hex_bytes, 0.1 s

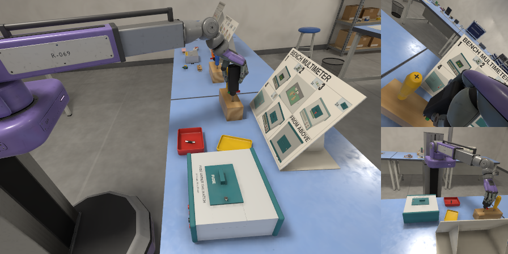R 158 341 762, 0 100 0, 100 0 4, 36, tips 16 20 122, 22 71 123, 4 71 123, -13 66 119, -28 66 108. Camera 517, -4 61 79, 100 7 0

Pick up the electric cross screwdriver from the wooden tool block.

7FA7FB743800800800C5B800800800800800800800800800800800800800800800
